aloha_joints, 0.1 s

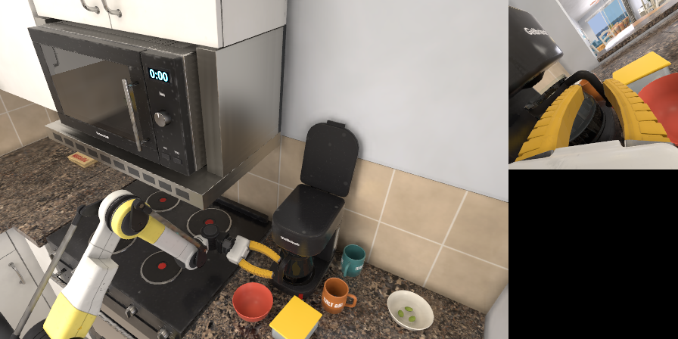R joints 6 45 150 -87 79 -66, 584 -318 128, 7 -100 -6, -91 -4 -41, 35. Torso joints 90. Camera -66 -647 1015, 70 44 -56, 54 -84 0
[0.111, 0.788, 2.619, -1.514, 1.385, -1.153, 0.32, 0.090]

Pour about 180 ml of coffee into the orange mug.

[0.097, 0.839, 2.605, -1.548, 1.449, -0.818, 0.57, 0.090]
